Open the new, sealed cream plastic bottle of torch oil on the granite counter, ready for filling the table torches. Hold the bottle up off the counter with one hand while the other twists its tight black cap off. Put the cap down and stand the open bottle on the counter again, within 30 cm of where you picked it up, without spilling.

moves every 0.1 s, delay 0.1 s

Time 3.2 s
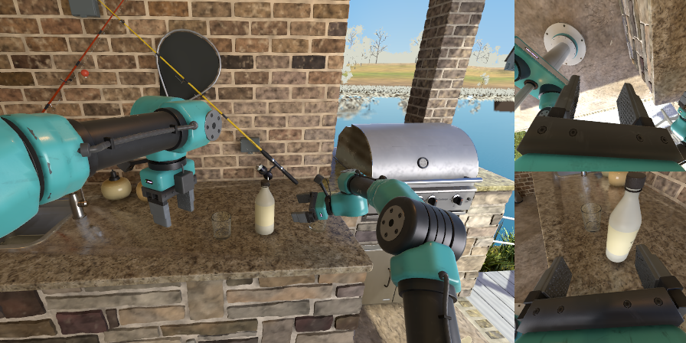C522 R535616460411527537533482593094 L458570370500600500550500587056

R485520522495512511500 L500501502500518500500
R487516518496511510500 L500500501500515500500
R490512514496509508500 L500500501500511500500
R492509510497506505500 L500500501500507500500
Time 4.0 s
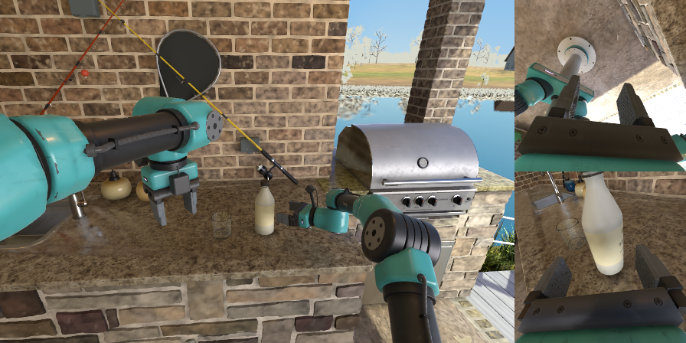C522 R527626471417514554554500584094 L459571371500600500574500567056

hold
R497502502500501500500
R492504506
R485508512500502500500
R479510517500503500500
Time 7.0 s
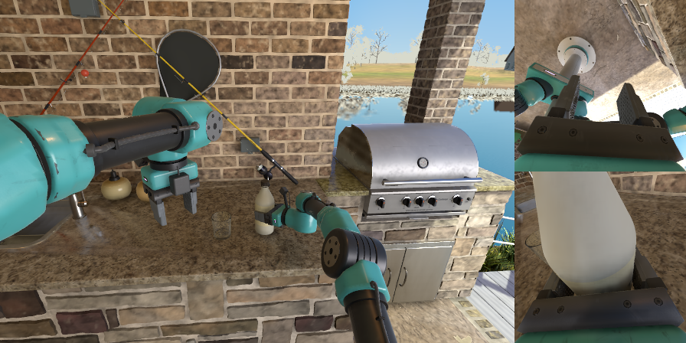C522 R506635487421514560560500580073 L459571371500600500574500567056

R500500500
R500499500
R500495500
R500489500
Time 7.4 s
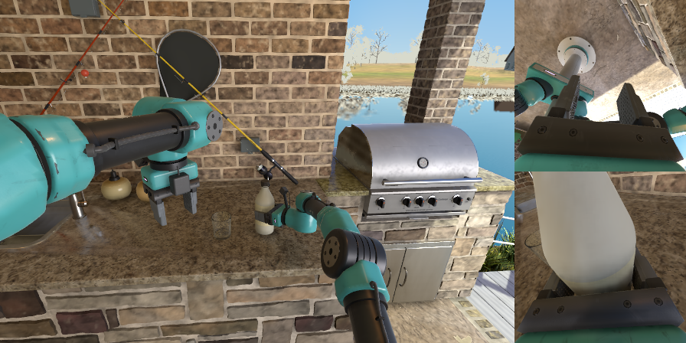C522 R506635487421514560560500580073 L459571371500600500574500567056

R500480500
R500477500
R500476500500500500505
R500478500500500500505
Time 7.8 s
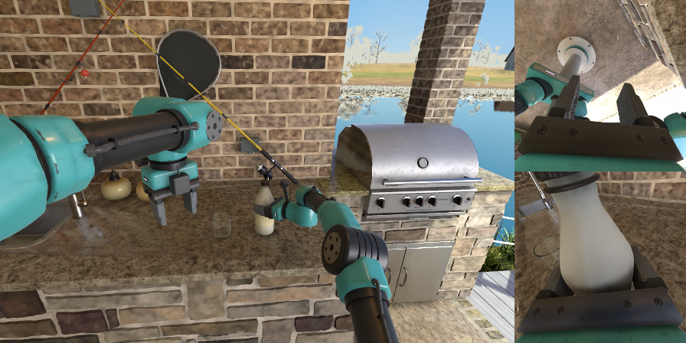C522 R506626487421513560560500580075 L459571371500600500574500567056

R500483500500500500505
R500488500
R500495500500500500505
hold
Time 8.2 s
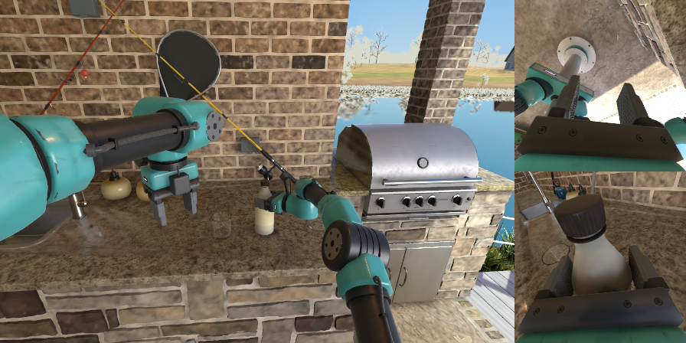C522 R506620487421513560560500580076 L459571371500600500574500567056

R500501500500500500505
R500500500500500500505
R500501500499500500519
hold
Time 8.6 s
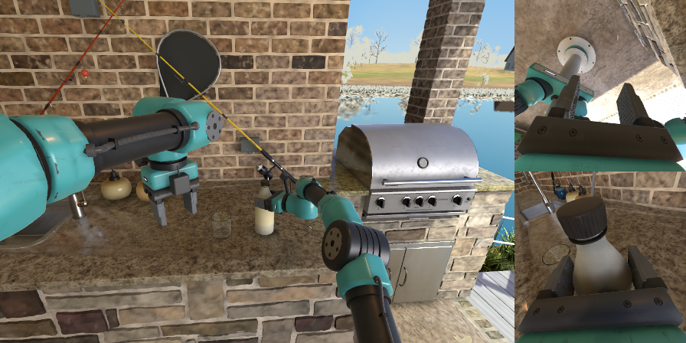C522 R506620487421513560560500580078 L459571371500600500574500567056

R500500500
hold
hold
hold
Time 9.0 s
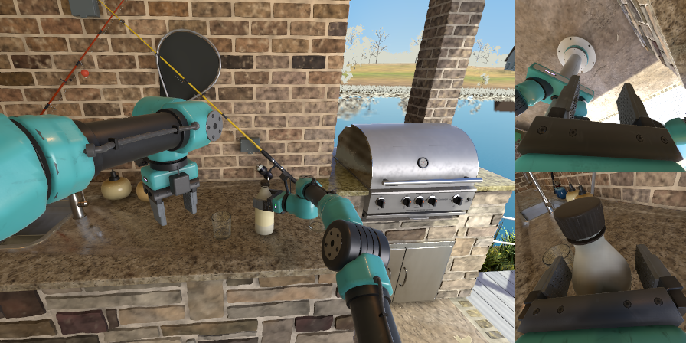C522 R506620487421514559560500580094 L459571371500600500574500567056

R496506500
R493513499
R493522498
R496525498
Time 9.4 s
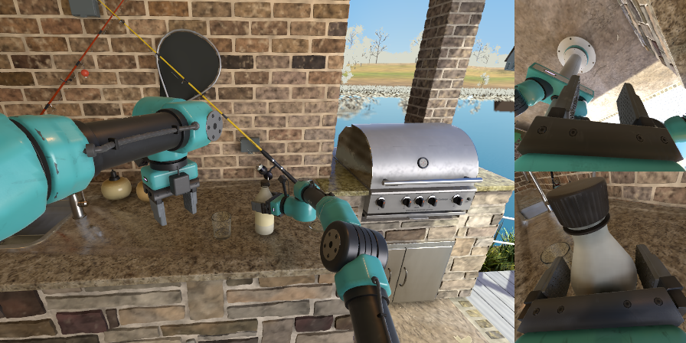C522 R504624487421514559560500580094 L459571371500600500574500567056

R498524499
R498519500
R498514500
R499509500
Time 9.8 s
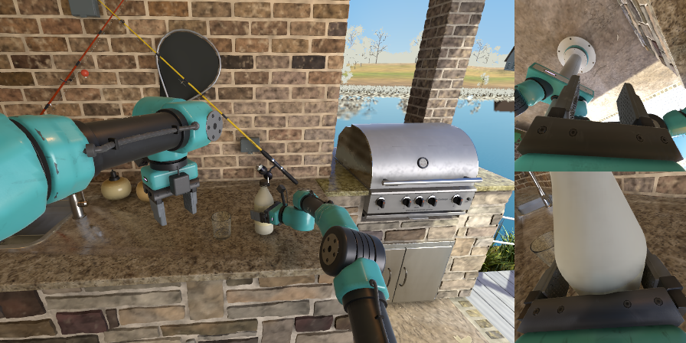C522 R504633487421514560560500580094 L459571371500600500574500567056

hold
hold
hold
hold
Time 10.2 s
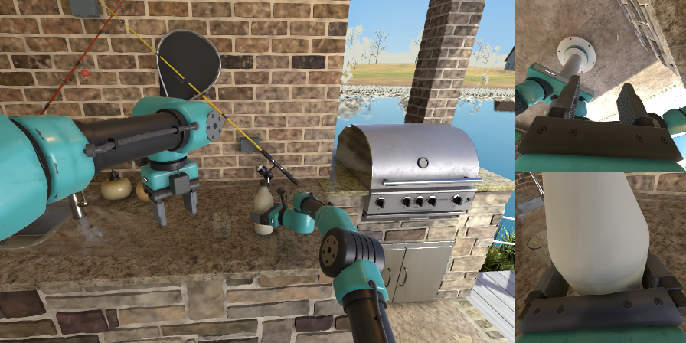C522 R504635487421514559560500580094 L459571371500600500574500567056

R499500500500500499496
hold
R500500500500500500496
hold
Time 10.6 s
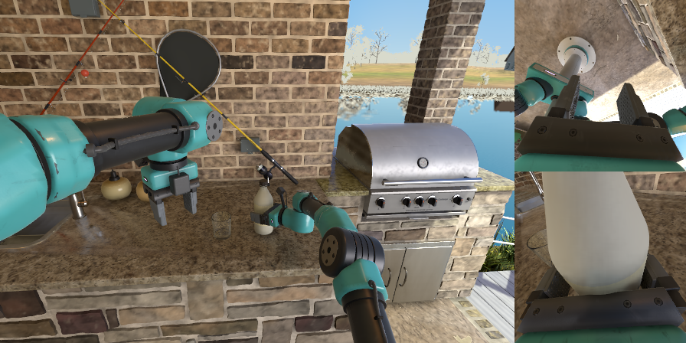C522 R503635487421514560560500580086 L459571371500600500574500567056

R500500500500500500496
hold
R500500500500500500496
hold
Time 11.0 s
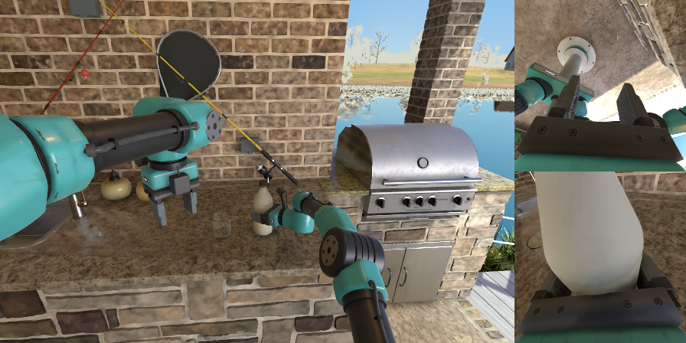C522 R504635487421514560560500580078 L459571371500600500574500567056

R500500500500500500496
hold
R500500500500500500496
hold
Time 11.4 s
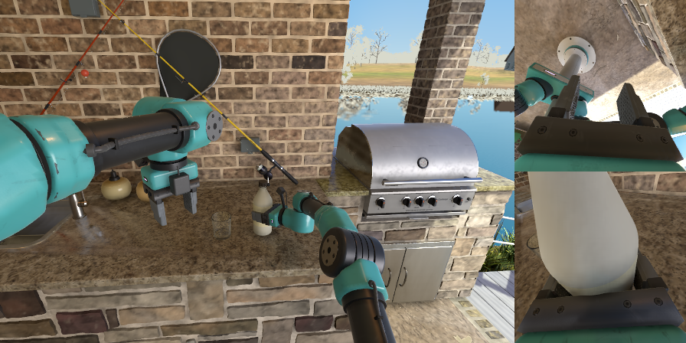C522 R504635487421514560560500580074 L459571371500600500574500567056

R500500500500500500496
R499501500500500500505
hold
hold
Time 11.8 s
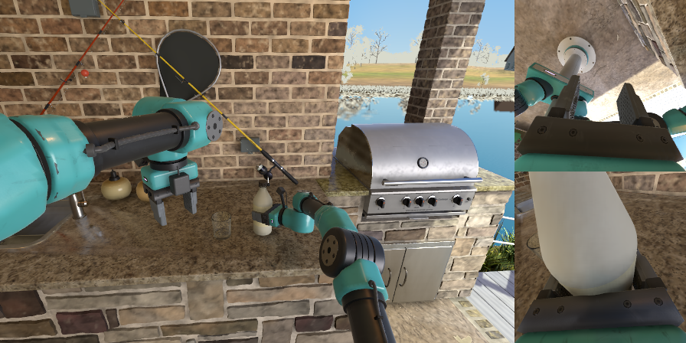C522 R504635487421514560560500580073 L459571371500600500574500567056

R500496500
R500490500
R500481500
R500475500
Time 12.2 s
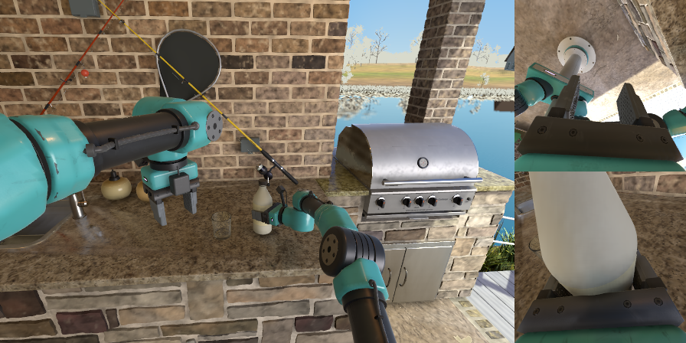C522 R503632487421514559560500580073 L459571371500600500574500567056

R500473500
R500476500
R501481501
R500487501
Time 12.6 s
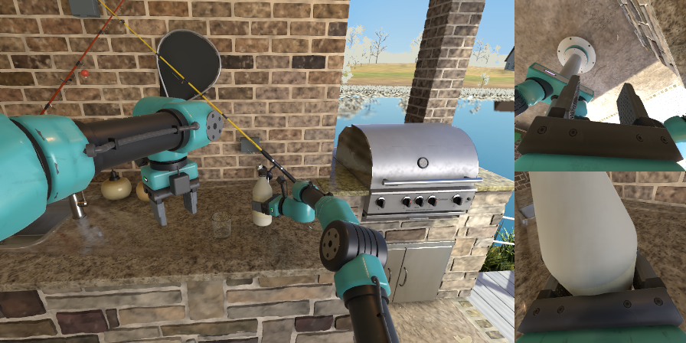C522 R503622487421514560560500580073 L459571371500600500574500567056

R500494500
hold
hold
hold
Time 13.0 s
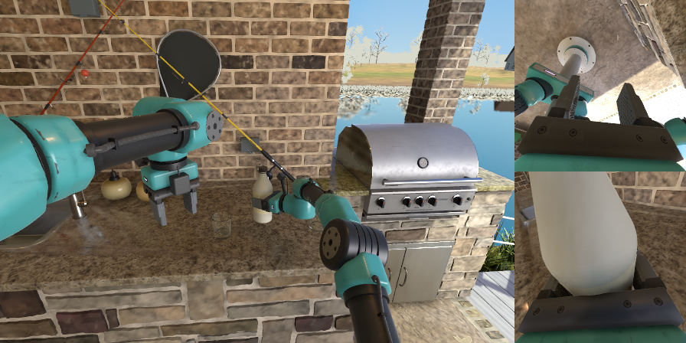C522 R504620487421514560560500580073 L459571371500600500574500567056

R497497492 L501500503500501500500
R494494483 L502501507500503500500
R490492473 L503501511500505500500
R487495466500499500500 L503502514500506500500
